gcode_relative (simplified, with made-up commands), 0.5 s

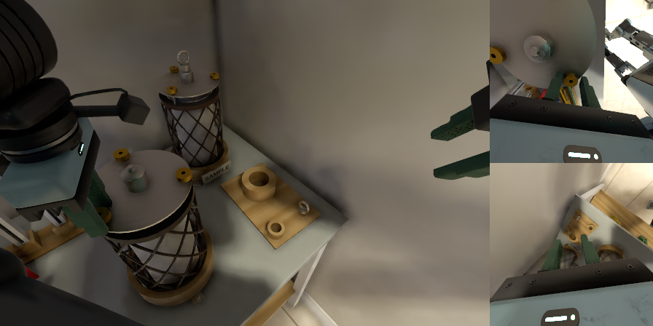R 434 -127 1177, 47 15 -87, -86 -12 -49, 36. L 286 263 1086, -1 1 -100, -83 -56 0, 33. Base. Head 18 44. Camera 176 26 1351, 68 22 -70, 31 -95 0

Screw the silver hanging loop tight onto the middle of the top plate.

T2 G91 G1 X0.2 Y-0.9 Z12.6 A0.0 B0.0 C0.0 S36.0
